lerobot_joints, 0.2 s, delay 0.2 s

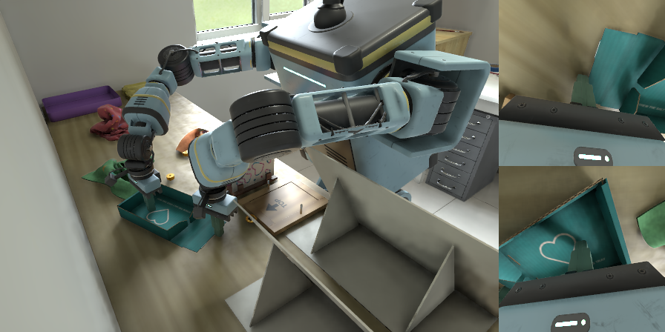R joints 108 29 -117 81 -87 63 -145, 539 -193 814, -1 -1 -100, 28 -96 1, 0. L joints 118 1 -130 97 -85 51 -56, 396 1 812, -1 2 -100, 53 -85 -2, 0. Torso joints 454. Base. Camera 594 631 1434, -36 -76 -54, -89 45 -4
{"right_j1.pos": 108.1, "right_j2.pos": 28.6, "right_j3.pos": -116.8, "right_j4.pos": 80.5, "right_j5.pos": -87.4, "right_j6.pos": 62.5, "right_j7.pos": -144.5, "right_grip.pos": 0, "left_j1.pos": 118.3, "left_j2.pos": 0.8, "left_j3.pos": -129.9, "left_j4.pos": 97.0, "left_j5.pos": -84.8, "left_j6.pos": 50.8, "left_j7.pos": -56.5, "left_grip.pos": 0, "t1.pos": 454.0, "forward.pos": 0.0, "left.pos": 0.0, "turn_left.pos": 0.0}

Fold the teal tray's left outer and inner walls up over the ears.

{"right_j1.pos": 107.4, "right_j2.pos": 28.3, "right_j3.pos": -116.9, "right_j4.pos": 79.7, "right_j5.pos": -87.4, "right_j6.pos": 61.9, "right_j7.pos": -145.0, "right_grip.pos": 0, "left_j1.pos": 119.7, "left_j2.pos": 2.7, "left_j3.pos": -128.9, "left_j4.pos": 99.9, "left_j5.pos": -89.0, "left_j6.pos": 48.4, "left_j7.pos": -53.4, "left_grip.pos": 0, "t1.pos": 451.7, "forward.pos": 0.2, "left.pos": -0.1, "turn_left.pos": 0.0}
